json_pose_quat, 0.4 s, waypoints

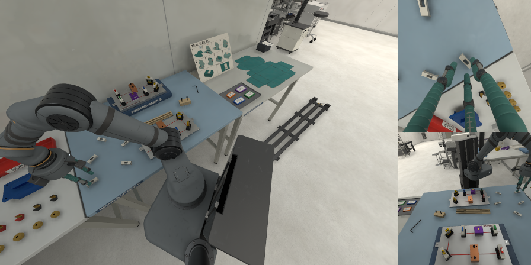R 514 129 51, 1 1 -100, -92 40 0, 41. Base. Camera -32 101 665, 22 -54 -81, -92 -38 0
{"arm": {"position": [0.514, 0.129, 0.051], "rotation": [0.005, -0.548, 0.836, 0.003], "gripper": 0.041}, "base": [0.000, 0.000, 0.000]}

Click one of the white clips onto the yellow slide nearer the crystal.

{"arm": {"position": [0.513, 0.130, 0.019], "rotation": [0.003, -0.545, 0.838, 0.000]}}
